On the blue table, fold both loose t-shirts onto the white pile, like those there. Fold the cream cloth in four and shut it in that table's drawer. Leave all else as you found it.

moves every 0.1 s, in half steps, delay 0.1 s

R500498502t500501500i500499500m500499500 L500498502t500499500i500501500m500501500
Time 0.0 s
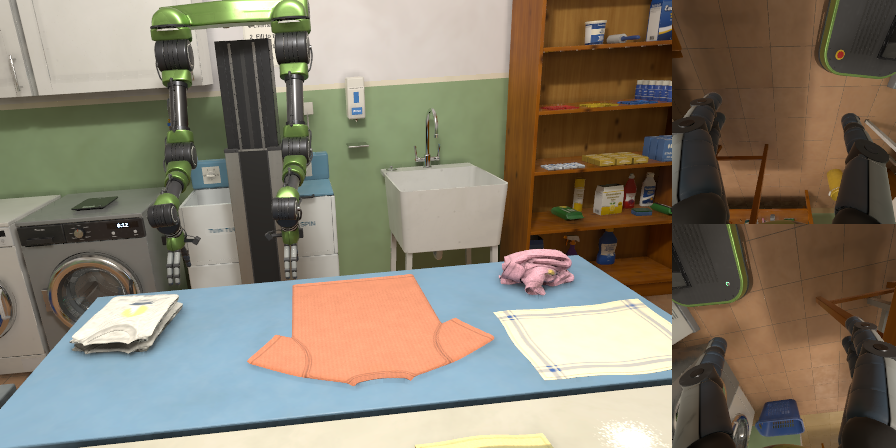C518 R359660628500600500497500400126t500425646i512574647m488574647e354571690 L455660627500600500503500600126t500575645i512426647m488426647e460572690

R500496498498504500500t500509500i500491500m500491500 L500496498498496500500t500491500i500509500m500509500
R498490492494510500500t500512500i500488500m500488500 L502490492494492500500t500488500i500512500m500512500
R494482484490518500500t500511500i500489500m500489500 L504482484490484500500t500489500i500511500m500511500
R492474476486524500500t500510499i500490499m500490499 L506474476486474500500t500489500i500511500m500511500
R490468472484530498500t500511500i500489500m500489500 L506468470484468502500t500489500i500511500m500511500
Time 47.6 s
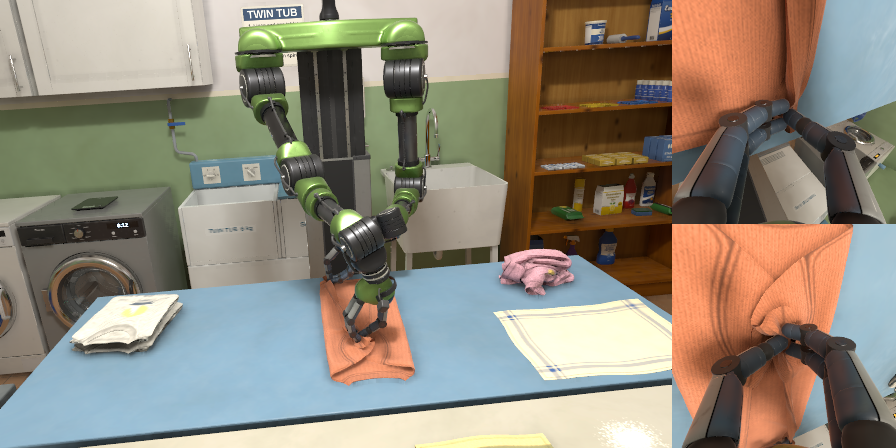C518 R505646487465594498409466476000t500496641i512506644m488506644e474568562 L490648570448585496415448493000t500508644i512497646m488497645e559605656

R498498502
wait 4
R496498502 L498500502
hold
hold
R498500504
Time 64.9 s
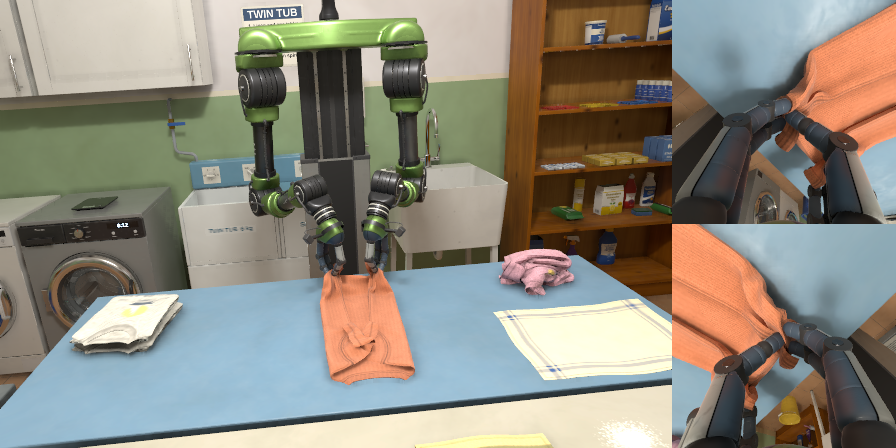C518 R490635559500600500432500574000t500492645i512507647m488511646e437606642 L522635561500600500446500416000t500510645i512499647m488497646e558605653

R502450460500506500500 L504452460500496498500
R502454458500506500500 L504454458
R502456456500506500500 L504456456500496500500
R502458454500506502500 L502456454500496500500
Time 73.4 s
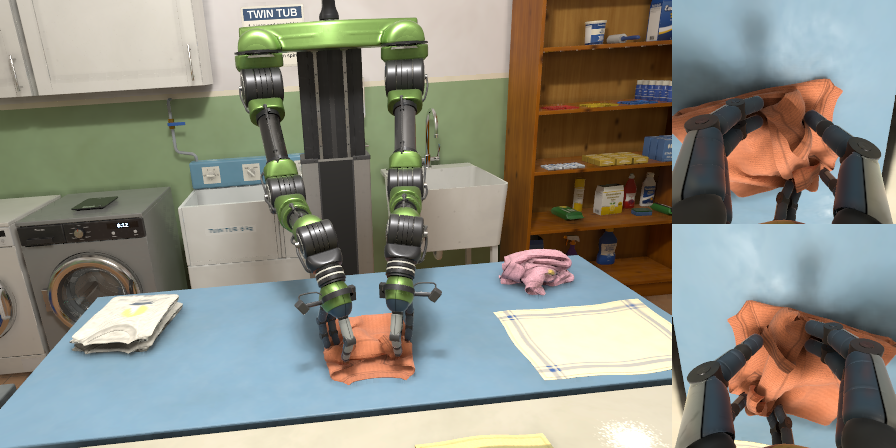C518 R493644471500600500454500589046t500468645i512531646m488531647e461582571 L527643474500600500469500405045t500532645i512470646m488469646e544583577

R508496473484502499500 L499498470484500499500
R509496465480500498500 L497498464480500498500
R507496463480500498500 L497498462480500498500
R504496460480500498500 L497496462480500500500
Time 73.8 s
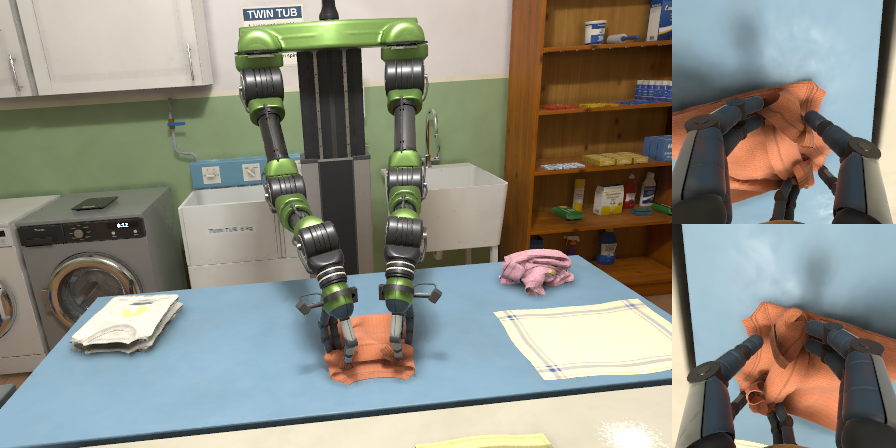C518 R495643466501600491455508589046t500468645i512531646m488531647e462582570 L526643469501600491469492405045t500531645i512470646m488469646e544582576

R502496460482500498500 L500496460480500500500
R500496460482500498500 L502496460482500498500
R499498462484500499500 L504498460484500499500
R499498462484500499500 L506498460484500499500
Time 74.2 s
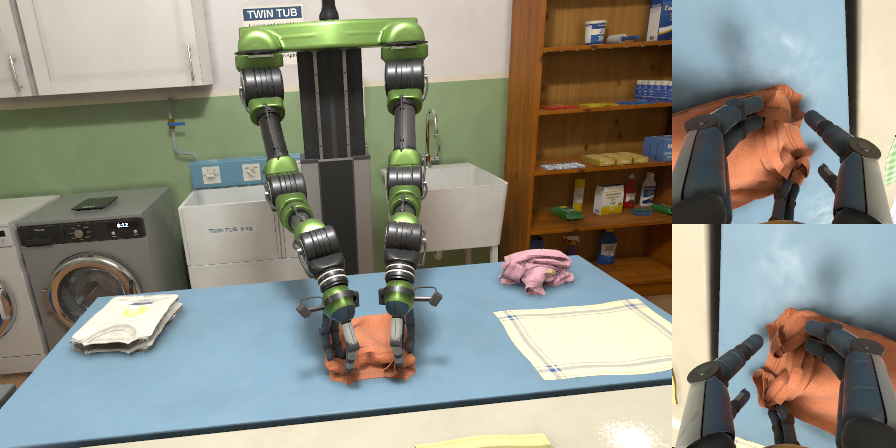C518 R495643459501598482455517588045t500468645i512531646m488531647e462579568 L526643462501598481469482407045t500531645i512470646m488469646e544580574

R499496462484500501500 L507496463484500499500
R497494464484498501500 L513492465484504499500
R495486465486494501500 L517486471486506497500
R491478471490490501500 L520478478490510497500
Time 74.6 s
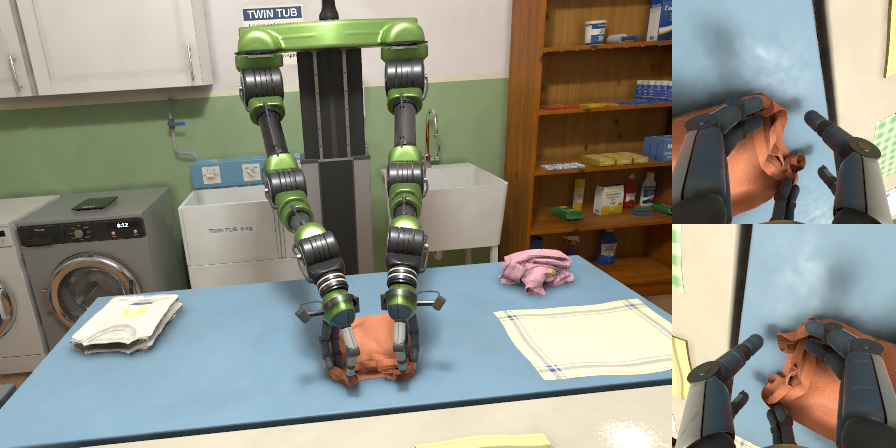C518 R495643453502596474455524586045t500468645i512531646m488531647e462576564 L528643455502596473468475409045t500531645i512470646m488469646e544577571

R486470479494488503500 L519468486494510495500
R481464484498490504500 L521464492498510496500
R481460490500490502500 L520460496500510498500
R480458494500492502500 L520460498500510498500
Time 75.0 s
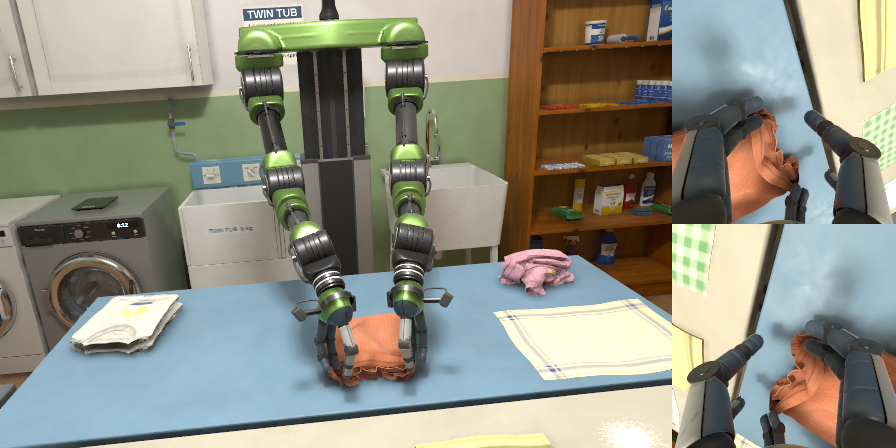C518 R493639448502596471450526582045t500468645i512531646m488531647e461574562 L531638452503595470462473411045t500531645i512470646m488469646e546576570

R480458496500492502500 L518460498500508498500
R480458500500492502500 L518458500500508498500
R478460500500492502500 L518458500500506498500
R480464500500494502500 L516462501500506498500
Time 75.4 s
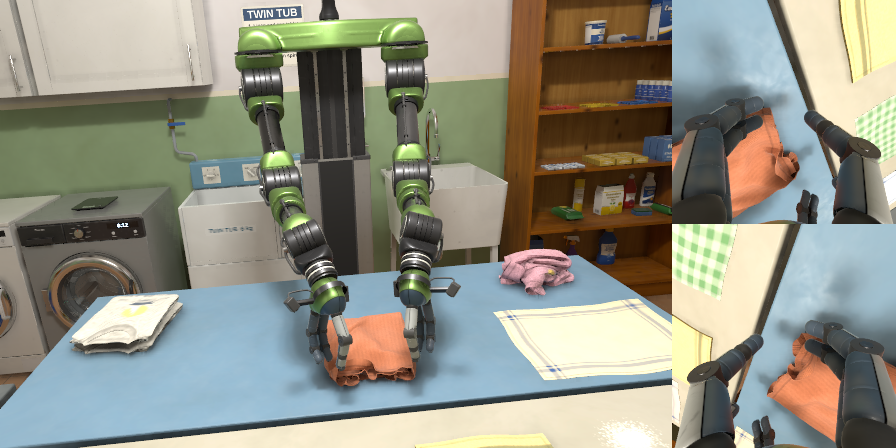C518 R490632447502596471446526580045t500468645i512531646m488531647e459575563 L534632451502595470458474413045t500531645i512470646m488469646e548576570

R484468501 L514468501500506498500
R488474503500496502500 L510476503
R492480503 L508482503
R494488503
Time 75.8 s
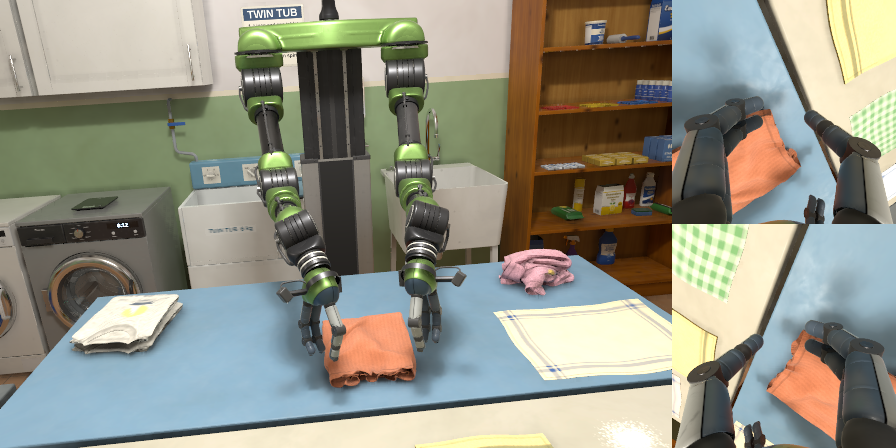C518 R487628447502596471443525578045t500468645i512531646m488531647e458575563 L536627451502595470455474414045t500531645i512470646m488469646e549576570

hold
L502496502
hold
hold
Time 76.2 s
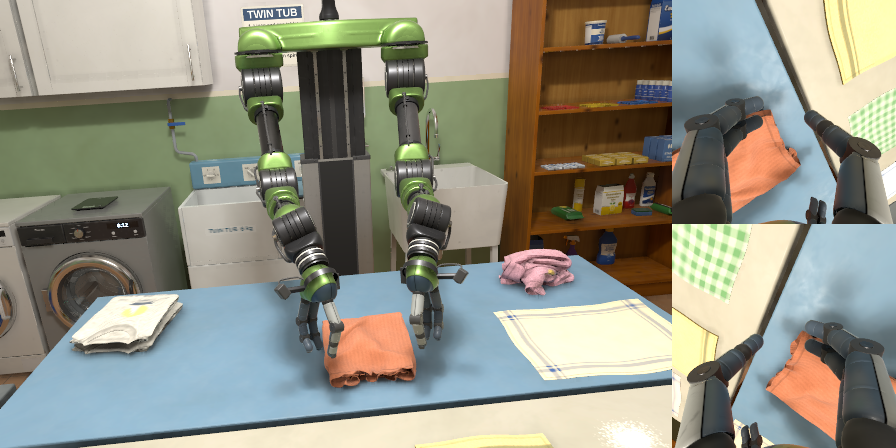C518 R486627447502596471443525578045t500468645i512531646m488531647e458575563 L537627451502595470455474414045t500531645i512470646m488469646e549576570

hold
hold
hold
R500496504
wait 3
L500496504
R500488504e501484494 L500488504e501486494
R500474504e501470494 L500474504e501470494
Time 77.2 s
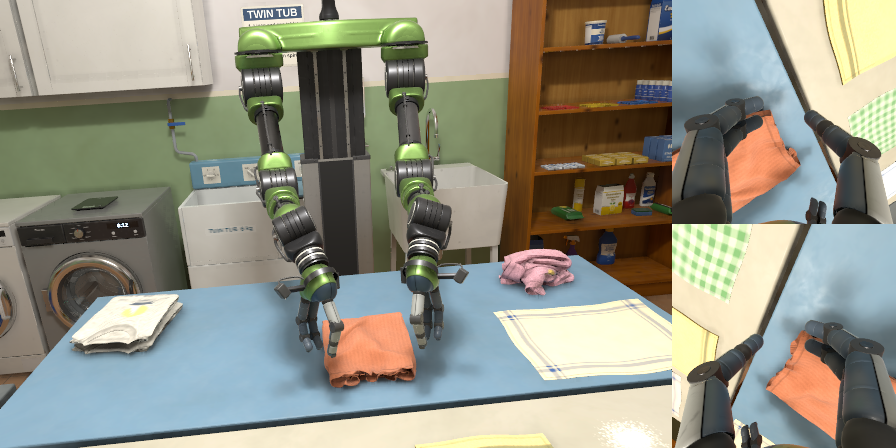C518 R486627447502596471443525578045t500468645i512531646m488531647e458575563 L537627451502595470455474414045t500531645i512470646m488469646e549576570

R500454504e501452494 L500454502e501452494
R500438504e501442494 L500438504e501442494
R500432504e501436494 L500430504e501438494
R500432502e501436494 L500434504e501436494
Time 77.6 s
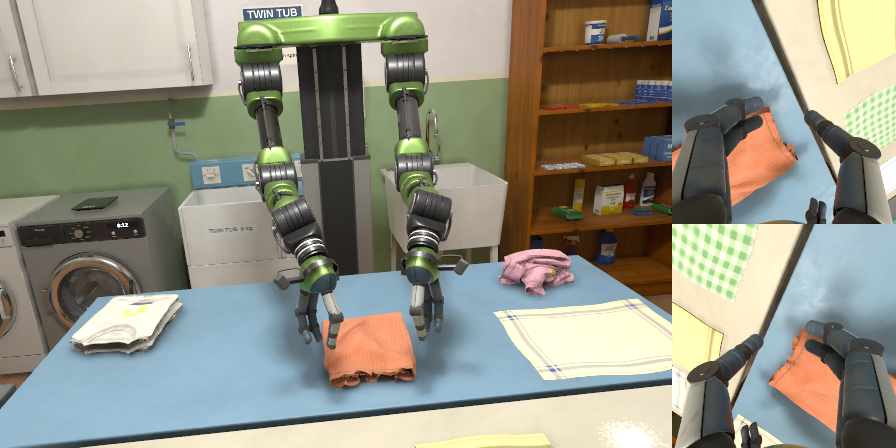C518 R486620447502596471443525578045t500468645i512531646m488531647e458568563 L537619451502595470455474414045t500531645i512470646m488469646e549569570

R500438502e501436494 L500438502e501436494
R500440502e501436494 L500442502e501436494
R500442502e501436494 L500442502e501436494
R500448502e501436494 L500448504e501436494
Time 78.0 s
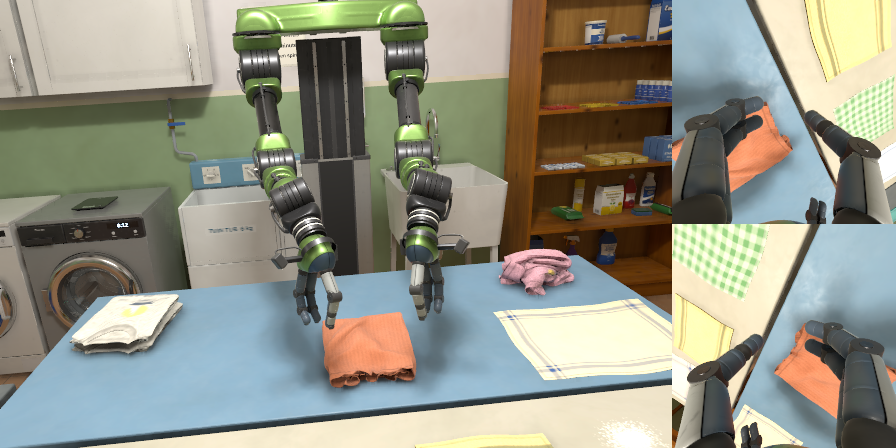C518 R487610447502596471443525578045t500468645i512531646m488531647e458559563 L537610451502595470455474414045t500531645i512470646m488469646e549560570

R500462504e501444494 L500462504e501446494
hold
hold
hold
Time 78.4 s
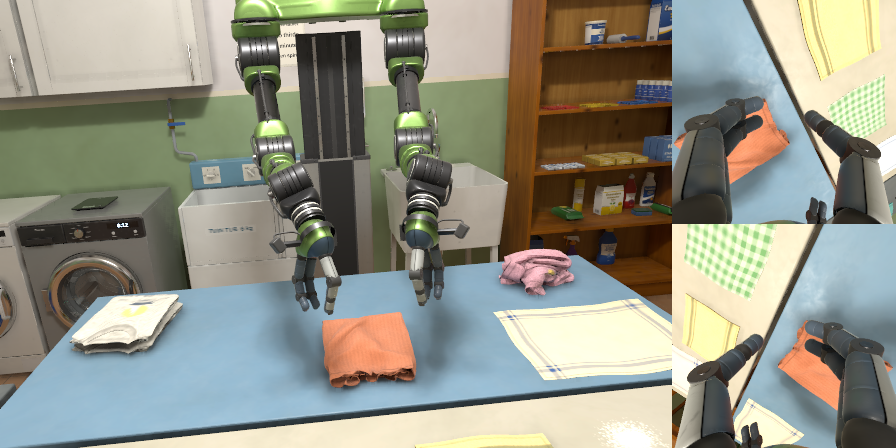C518 R486604447502596471443525578045t500468645i512531646m488531647e458553563 L537604451502595470455474414045t500531645i512470646m488469646e549554570

hold
R487496511500498500500 L495498510t500505500i500495500m500496500
R470496521502494500500 L488498521502500500500t500513500i500487500m500487500
R447496535502492502500 L481502534506498501500t500521500i500479500m500479500
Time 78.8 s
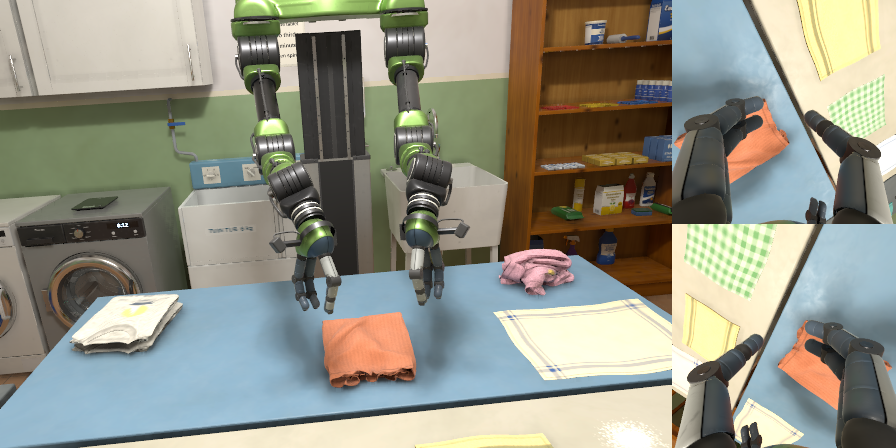C518 R485604448502596471442525578045t500468645i512531646m488531647e457554564 L536605452502596471455475414053t500536645i512466646m488466646e549555571

R427496548504488502500 L474504544508498501500t500526500i500474500m500474500
R417498555504486504500 L470508547510498501500t500525500i500472500m500472500
R412498558506484505500 L467514549510498501500t500524500i500475500m500475500
R412498560506484505500 L468516547512498501500
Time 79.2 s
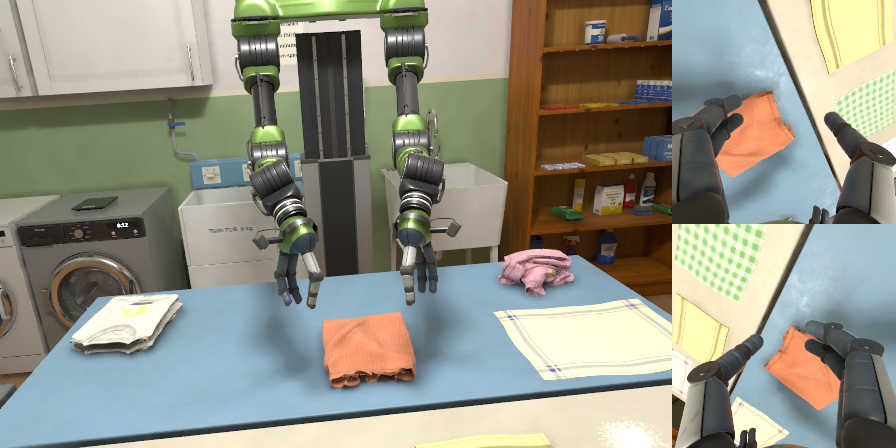C518 R475604455502596472437523574045t500468645i512531646m488531647e450561570 L532605458502597474456478413108t500562646i512438647m488437647e547559575

R414498561506484505500 L470520547512496501500t500509500
R414498563506484505500 L470520545510496501500
R416498563506486505500 L470524545510496501500t500501500
R416498565506486505500 L470524543510498501500
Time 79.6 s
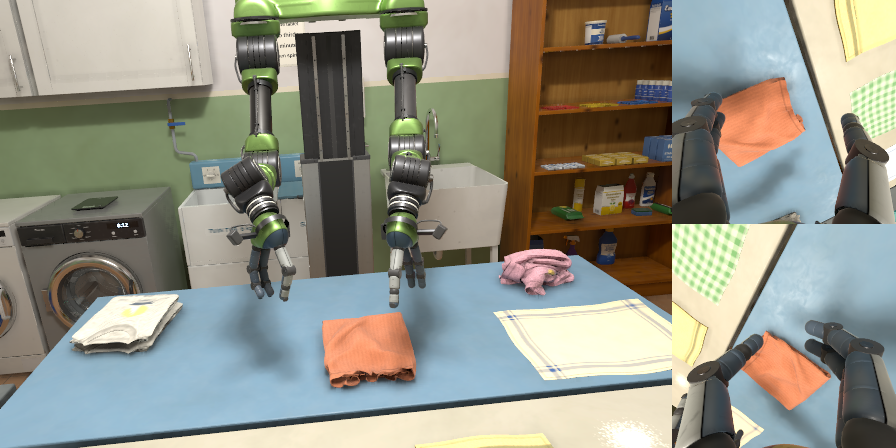C518 R461604464502597475430519569045t500468645i512531646m488531647e444567577 L527609465502598480458483411126t500575646i512426647m488426647e545562579

R418498565506486505500 L470526542512498501500
R418500567506484505500 L471526538512498501500
R420498567506484505500 L473528536510496501500
R420498567506484503500 L473530534510496501500
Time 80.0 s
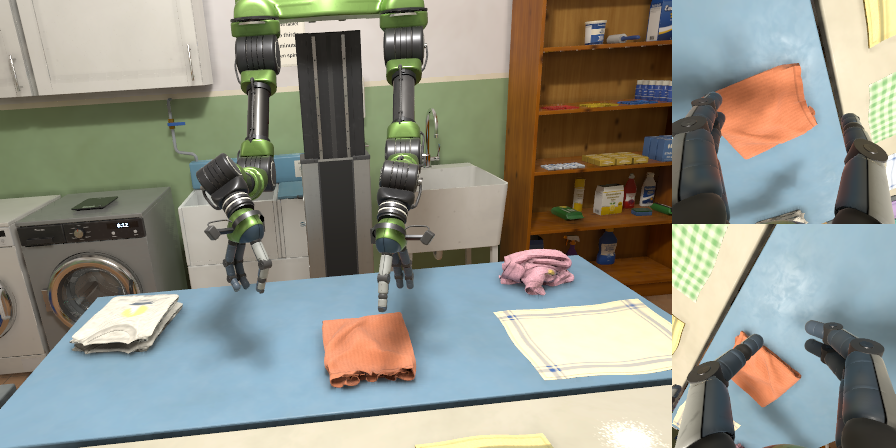C518 R447604474502598478424516564045t500468645i512531646m488531647e439571584 L522613471502599486459488410126t500575646i512426647m488426647e543563581

R420498569504486502500 L473532532508498503500
R421498571502486502500 L475534530508498503500
R423498573502486504500 L475538530508498501500
R423494573502486504500 L475540528508498501500
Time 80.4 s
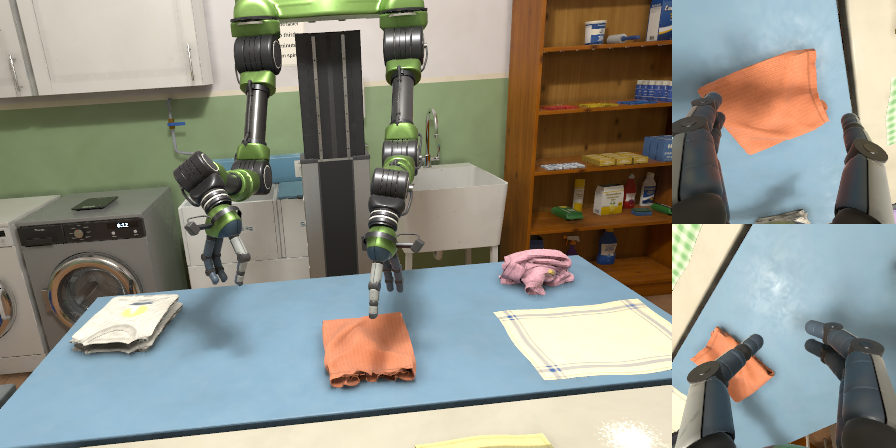C518 R434604485502598479419514557045t500468645i512531646m488531647e435574590 L518619476501600491461492408126t500575646i512426647m488426647e542565583

R425494574502488504500 L473544528506498501500
R425492576502488504500 L476548526506496501500
R429492576500488502500 L476552526506496501500
R429492578500488502500 L478554522506498501500
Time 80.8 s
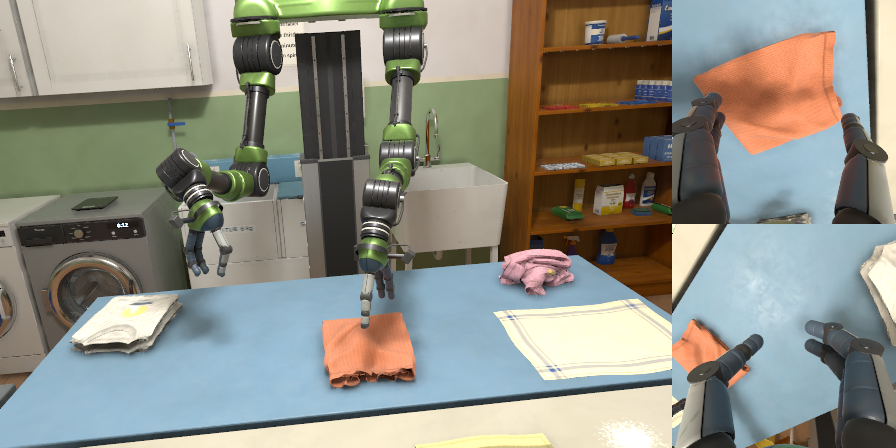C518 R422603497502598480415512552045t500468645i512531646m488531647e431577597 L514626480501600495462496408126t500575646i512426647m488426647e540565584

R431492578502488502500 L478556522506498501500
R439492571502488502500 L480550516506498501500
R450492560502490502500 L485544515
R464494547500492502500 L487534511
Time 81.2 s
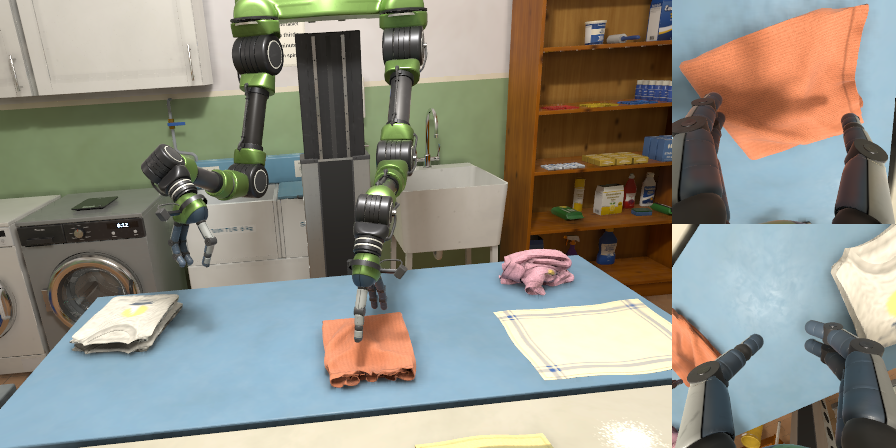C518 R411602508502598480412511546045t500468645i512531646m488531647e429578602 L510635483501600499463499407126t500575646i512426647m488426647e538564583

R475496536 L491526509502498502500
R484496523
R493496511502498502500
L502500504500500500500
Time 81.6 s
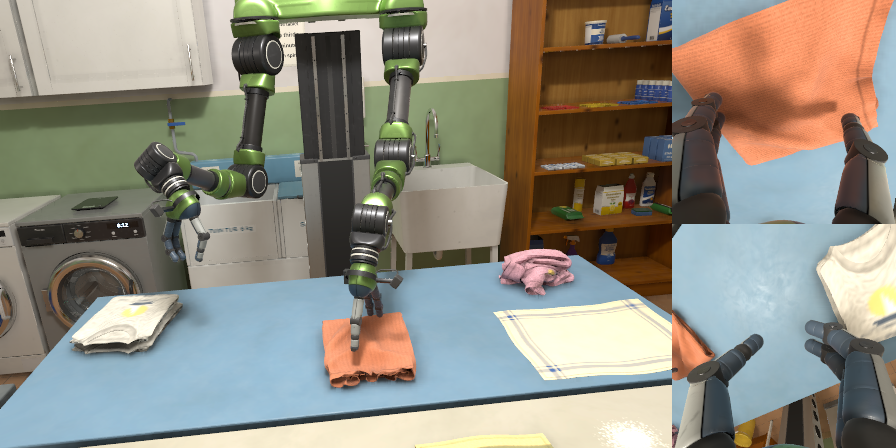C518 R406602514502598480410511543045t500468645i512531646m488531647e428579604 L508639484500600500464500407126t500575646i512426647m488426647e538563582

hold
R502498502500500500500
hold
L502498502
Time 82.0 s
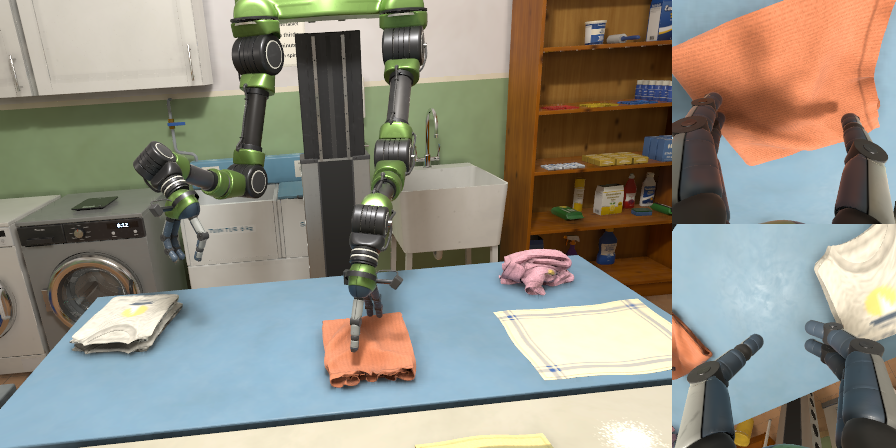C518 R406602514502598480410510543045t500468645i512531646m488531647e428579604 L508640484500600500464500407126t500575646i512426647m488426647e537563582

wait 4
L502500502
L502504502
L502508502
L502512502
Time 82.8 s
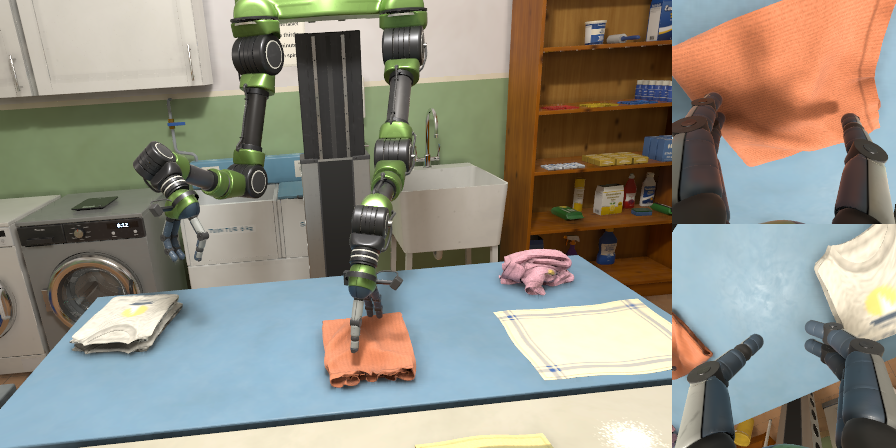C518 R406602514502598480410510543045t500468645i512531646m488531647e428579604 L508640484500600500464500407126t500575646i512426647m488426647e537563582

L502512502
L502512502
L502512502
L502512504
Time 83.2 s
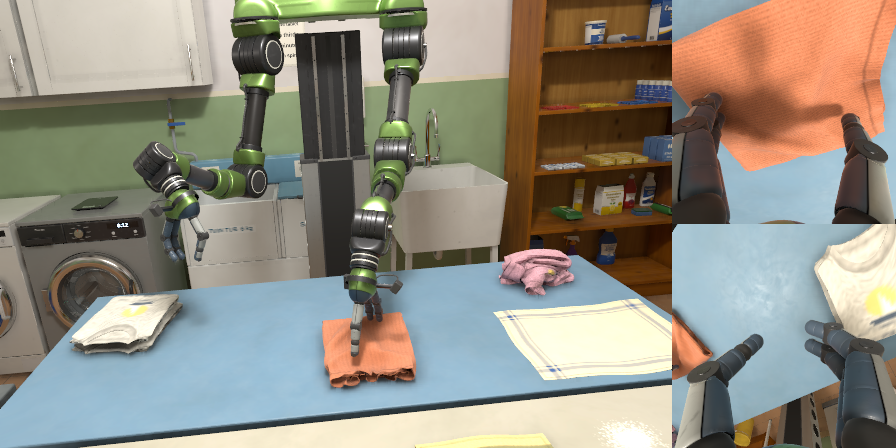C518 R406602514502598480410510543045t500468645i512531646m488531647e428579604 L508643484500600500464500407126t500575646i512426647m488426647e537562581

L502512504
R504498502 L502512502
L502512502
L502512504
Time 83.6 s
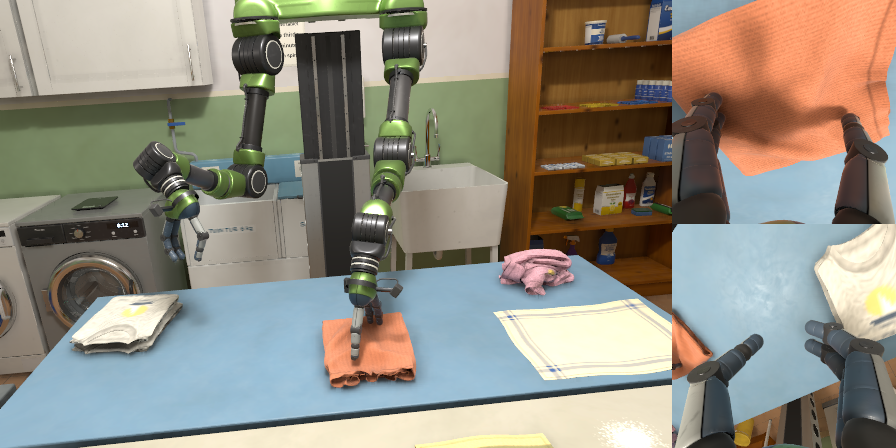C518 R406602514502598480410510543045t500468645i512531646m488531647e428579604 L508645484500600500464500407126t500575646i512426647m488426647e537561580

L502512502
L502512502
L502512502
L502512504
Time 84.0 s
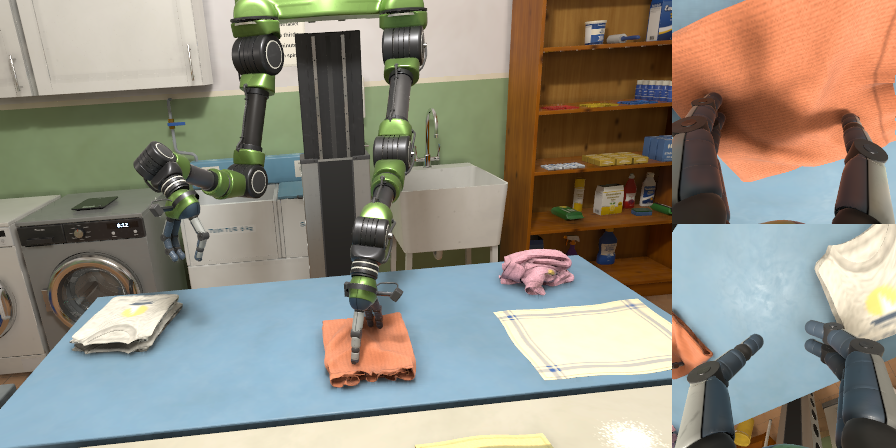C518 R407602514502598480410510543045t500468645i512531646m488531647e428579604 L508647484500600500464500407126t500575646i512426647m488426647e537560579

L502512504
L502512504
L502510502
Lm500501500
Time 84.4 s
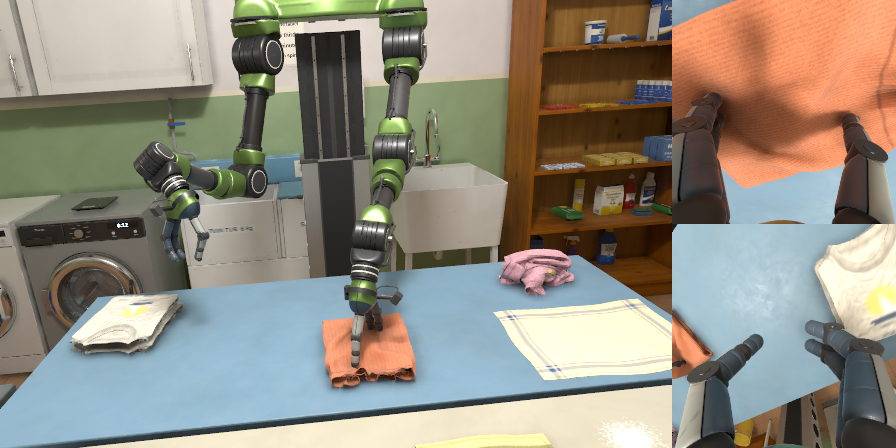C518 R407602514502598480410510543045t500468645i512531646m488531647e428579604 L508649484501600500464500407126t500575646i512425647m488425647e536559577

L502498502i500501500
L504496504
Lm500502500
hold
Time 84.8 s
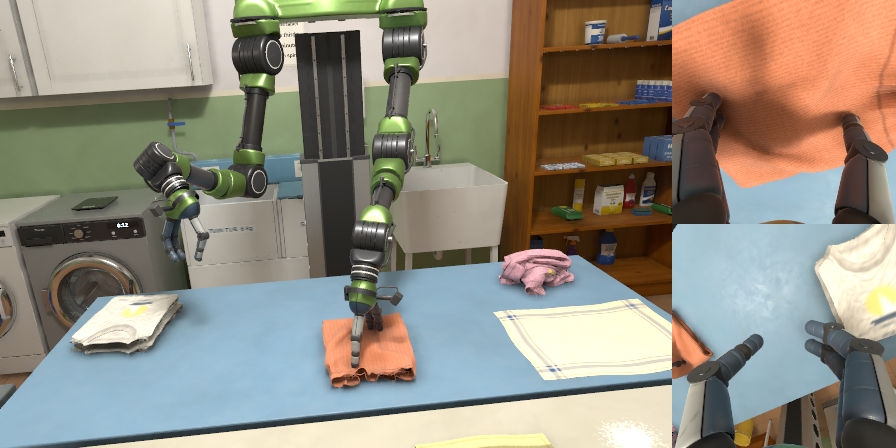C518 R407602514502598480410510543045t500468645i512531646m488531647e428579604 L508649484501600501464501407126t500575646i512426646m488426646e536559577

Li500501500
hold
L502500504
L499500510498508502500m500501501
L495500516498518502500
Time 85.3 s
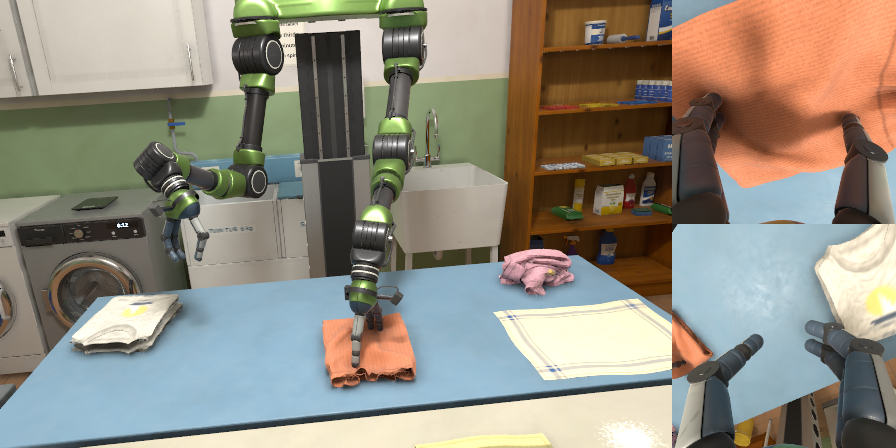C518 R407602514502598480410510543045t500468645i512531646m488531647e428579604 L508649484500600500463500407126t500575646i512426646m488426646e536560578

L492500519498526502500
L492500521498530502500i500501501
L492502521498532502500
L492502523498532502500
